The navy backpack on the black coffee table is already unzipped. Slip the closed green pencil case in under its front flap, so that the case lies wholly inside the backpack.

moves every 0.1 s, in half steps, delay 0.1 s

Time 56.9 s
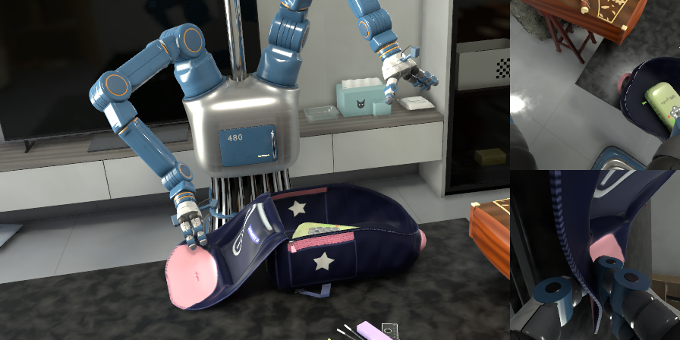C524 R445707595528556422488421440000t500490617i515507619m484510620e389613654 L598627632537582456423500436115t500591600i515409603m485409603e545524694

Rt500519486i500487492m501485491
Rt500520485i500485491m500484490
hold
Rt500518486
hold
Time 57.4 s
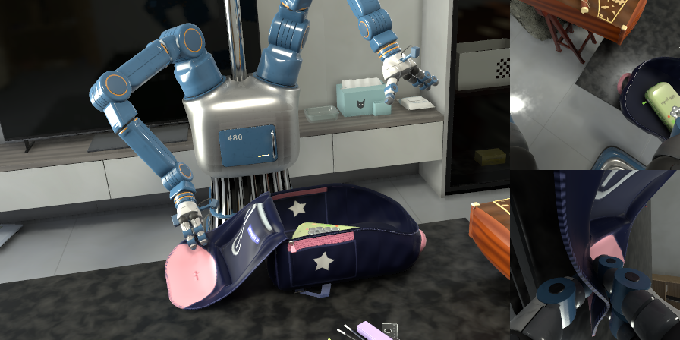C524 R445707595528556422488421440000t500493616i516507619m485508619e389613654 L598627632537582456423500436115t500591600i515409603m485409603e545524694

hold
R503474494497498504500
R506446487495498507500
R510426485493496509500e504440487
R512418482493494511500e505430489
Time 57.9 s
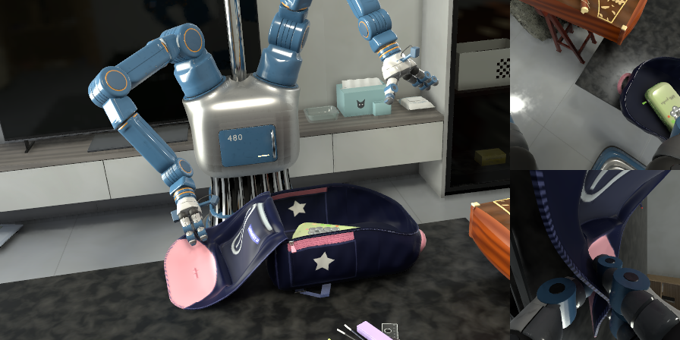C524 R445701594527555421491420441000t500494616i517506619m485508619e389608652 L598627632537582456423500436115t500591600i515409603m485409603e545524694

R514414482493494511500
R518412484493494511500
R529410488492494513500
R539408493488492518500
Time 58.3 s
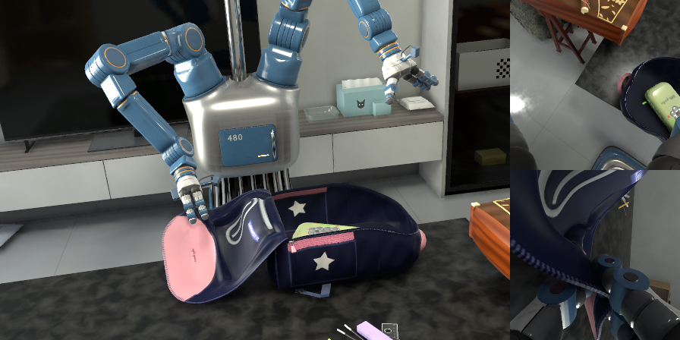C524 R449683590526553419500416445000t500494616i517506619m484508619e391592650 L598627632537582456423500436115t500591600i515409603m485409603e545524694

R546408496488492520500
R548410496488492520500
R548410498488492520500t500518486i498485490m501484490e545428502
R550412499486492520500t500519486
